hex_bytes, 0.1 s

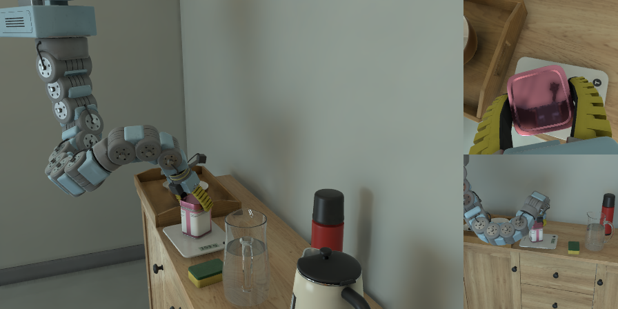R -120 541 1296, 29 88 38, 79 0 -61, 78. Base. Camera 654, -1 28 96, 100 2 0

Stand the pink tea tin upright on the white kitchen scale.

800800800800800800000800800800
